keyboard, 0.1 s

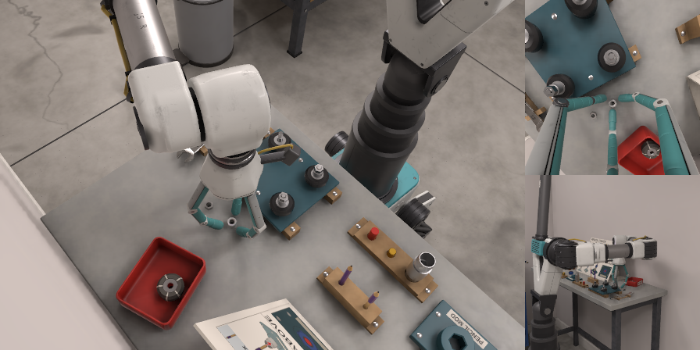R -12 691 329, 0 100 0, -27 0 -96, 27, tips 0 -20 200, 17 10 199, -17 10 200. Camera 705, 5 86 52, 100 -6 0

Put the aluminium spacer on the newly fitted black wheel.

> x2 thumb 0 3 0 index -2 -1 0 middle 2 -2 1
